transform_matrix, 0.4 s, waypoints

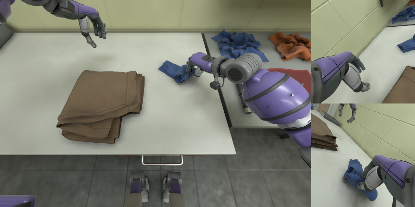R 538 -146 840, 26 18 -95, 77 55 32, 6, tips 15 29 126, 21 50 125, 4 50 126, -12 47 122. L 592 219 963, 0 0 -100, -94 34 0, 43, tips 15 -18 124, 21 -76 125, 4 -76 125, -13 -76 121. Base. Head 0 62. Camera 163 0 1252, 47 0 -88, 0 -100 0
right matrix: -0.583 0.771 0.257 0.538 0.813 0.553 0.183 -0.146 -0.001 0.316 -0.949 0.840; gripper: 0.006; thumb: 0.015 0.029 0.126; index: 0.021 0.050 0.125; middle: 0.004 0.050 0.126; ring: -0.012 0.047 0.122
left matrix: -0.344 -0.939 0.003 0.592 -0.939 0.344 0.004 0.219 -0.005 -0.001 -1.000 0.963; gripper: 0.043; thumb: 0.015 -0.018 0.124; index: 0.021 -0.076 0.125; middle: 0.004 -0.076 0.125; ring: -0.013 -0.076 0.121
base: 0.000 0.000 0.000
head: 0.001 1.083

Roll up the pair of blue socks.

right matrix: -0.659 0.748 0.074 0.547 0.752 0.656 0.065 -0.136 0.000 0.098 -0.995 0.861; gripper: 0.000; thumb: 0.021 0.076 0.103; index: 0.018 0.026 0.112; middle: 0.005 0.038 0.118
left matrix: -0.344 -0.939 0.003 0.592 -0.939 0.344 0.003 0.219 -0.004 -0.002 -1.000 0.963
